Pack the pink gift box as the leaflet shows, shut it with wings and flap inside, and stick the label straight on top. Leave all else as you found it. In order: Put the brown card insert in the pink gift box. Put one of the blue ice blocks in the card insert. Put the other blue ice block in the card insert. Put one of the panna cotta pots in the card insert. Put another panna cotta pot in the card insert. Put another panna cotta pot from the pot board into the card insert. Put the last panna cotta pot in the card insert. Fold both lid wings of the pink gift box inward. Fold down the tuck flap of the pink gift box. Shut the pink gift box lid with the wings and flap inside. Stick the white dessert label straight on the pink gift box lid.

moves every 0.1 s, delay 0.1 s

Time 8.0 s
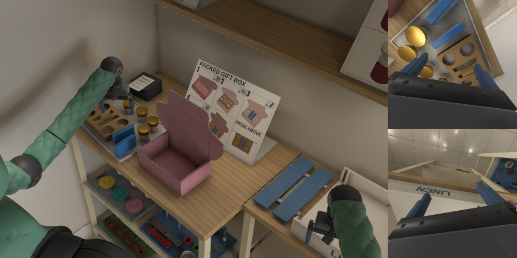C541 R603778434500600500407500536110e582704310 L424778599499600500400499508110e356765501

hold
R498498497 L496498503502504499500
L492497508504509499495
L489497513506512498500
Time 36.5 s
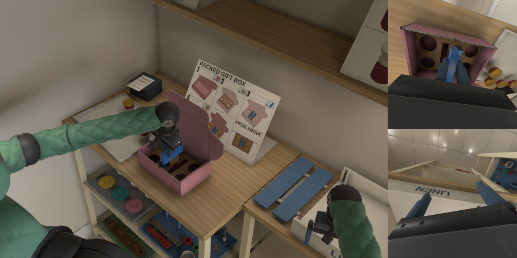C541 R603778434500600500407500536110e582705310 L478779539496599516429486569019e358749511

L501515497500499500500
L499511499
L499508499
L499507499
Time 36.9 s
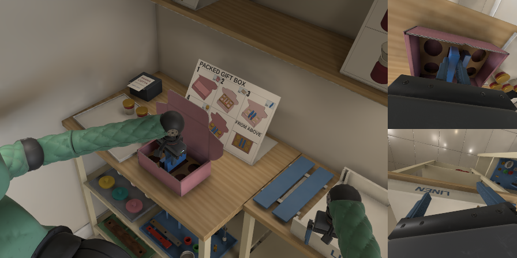C541 R603778434500600500407500536110e582705310 L481787536495598517429485569019e360753509

L499503499
hold
hold
L498499500
L499500501501500500500
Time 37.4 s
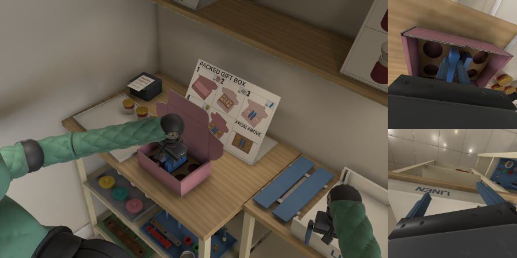C541 R603778434500600500407500536110e582705310 L482789536495598517429485569019e360754508

L499501501
L499502501
L499503499
R498498499 L499498499
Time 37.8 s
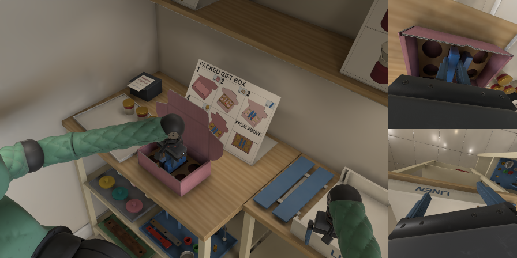C541 R603778434500600500407500536110e582705310 L482789536495598517429484568019e360753508

hold
hold
hold
L498498499
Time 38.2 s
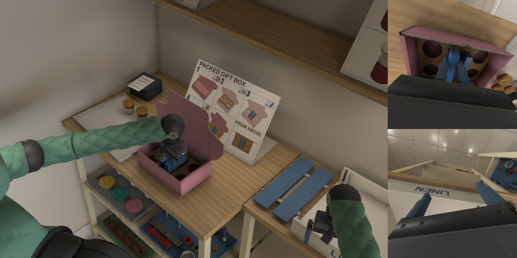C541 R603778435500600500407500536110e581706310 L482789536495598517429484568019e360754508

hold
L499496499
L499488500
L499483500
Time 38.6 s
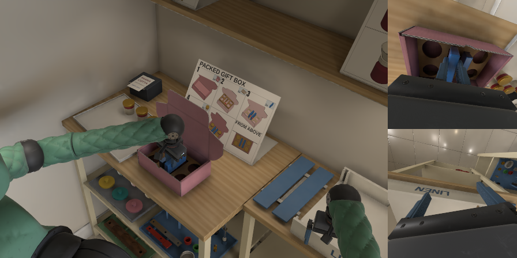C541 R602778435500600500407500536110e581705310 L481789536495598517429484568019e360754508

L499490500
L499500499
L498506499
L498507500
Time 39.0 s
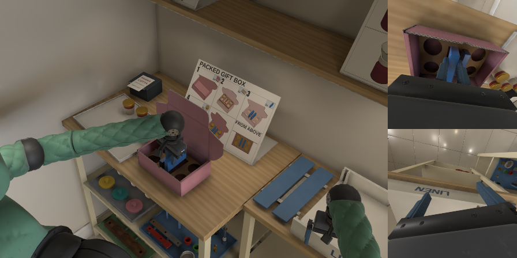C541 R602778435500600500407500536110e581705310 L482786536495598517429484568019e360752509

hold
hold
L499498499
hold
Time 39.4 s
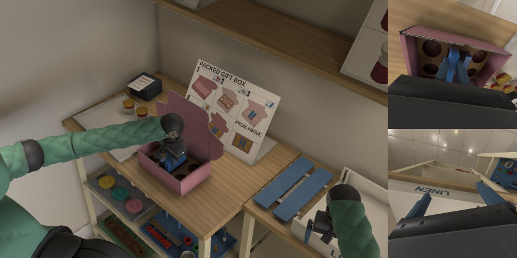C541 R602778435500600500407500536110e581705310 L481788536495598517429484568019e360753508

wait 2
L499499499
L499501499
L499503499
L499503499
L499502498
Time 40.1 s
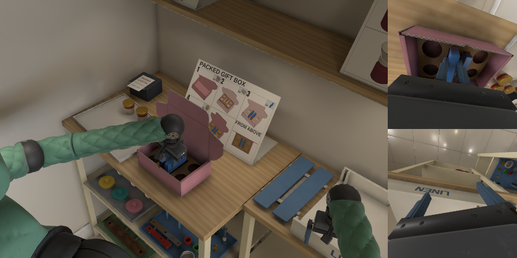C541 R602778435500600500407500536110e581705310 L482789536495598517429484568019e360754508

L499503497
R498498499 L499498500
hold
hold
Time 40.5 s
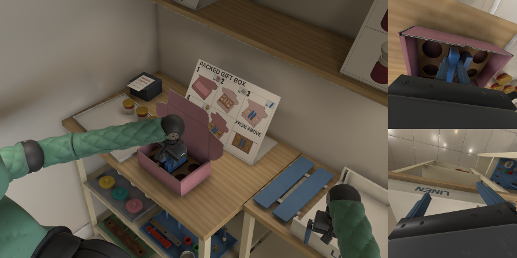C541 R602778435500600500407500536110e581706310 L482789536495598518429484568019e360754508

hold
hold
hold
L498489499
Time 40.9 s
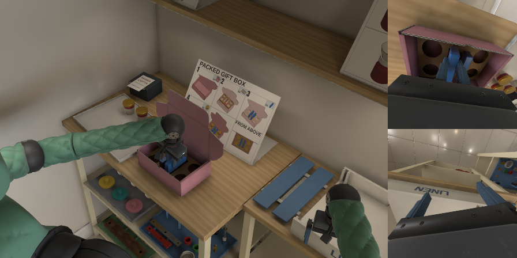C541 R602778435500600500407500536110e581706310 L482789536495598517429484568019e360754508

R499498497 L498481499
L499488499
L499500499
L499507499
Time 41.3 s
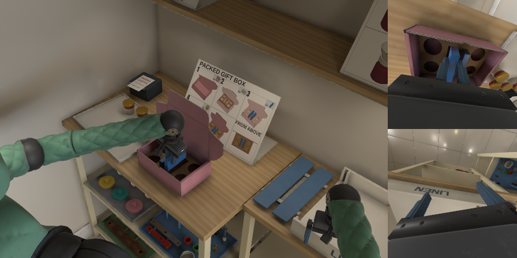C541 R602778435500600500407500536110e581706310 L482785536495598517429484568019e360752509

L498507500
L498504500
hold
hold
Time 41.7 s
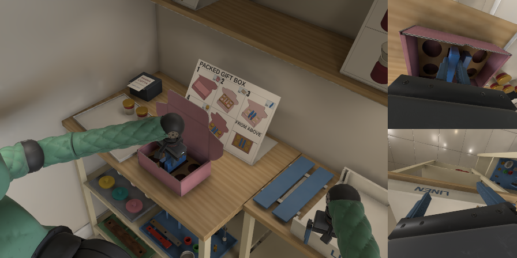C541 R602778435500600500407500536110e581706310 L481788536495598517429484568019e360754508

hold
L499499499
L500501501
L500502501499500499500
L499503500
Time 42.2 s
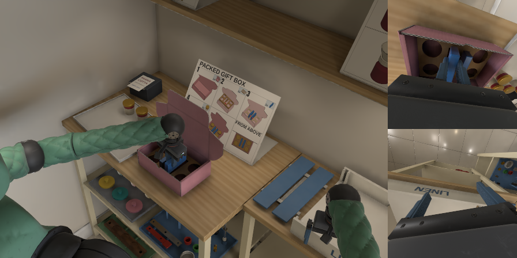C541 R602778435500600500407500536110e581706310 L482789537495598517429484568019e360754508

L499502499
R498498498 L499498499
hold
hold
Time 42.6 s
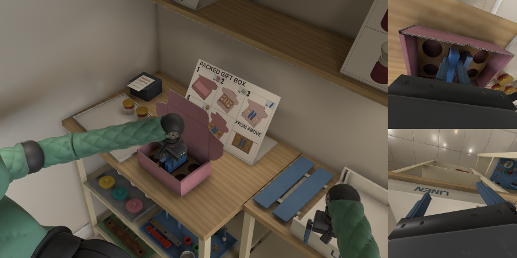C541 R602778435500600500407500536110e581706310 L482789536495599516429485569019e360754508

hold
hold
hold
L501497499498500499500
L504496499496500499500
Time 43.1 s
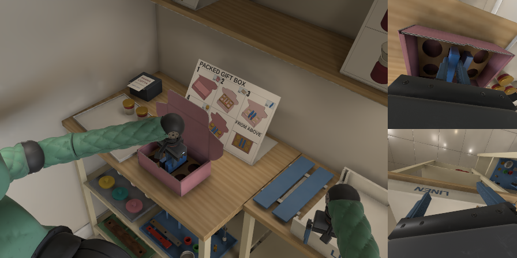C541 R602778435500600500407500536110e581706310 L482789536496599516429485569019e360754508

L506497499494500499500
L507499499493500498500
L507500499493500498500
L506500499494500498500
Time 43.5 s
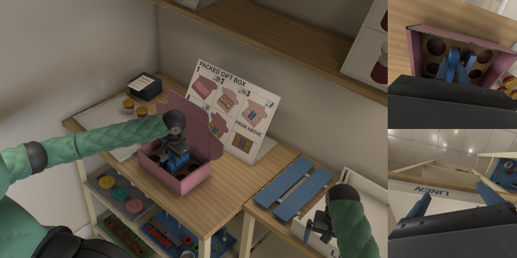C541 R602778435500600500407500536110e581706310 L485789536497600508429493570019e363755507

L505501499495500498500
L503503499496500499510
L501501499498500499509
hold
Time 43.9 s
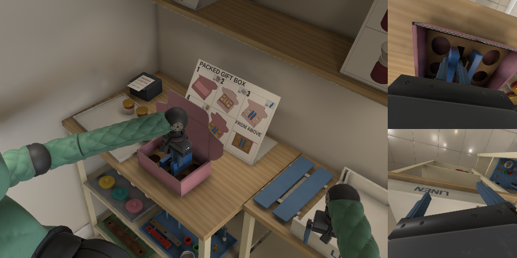C541 R602778435500600500407500536110e581706310 L487790536499600501428499570019e366756506

R499498498
hold
L496499496
L493499493
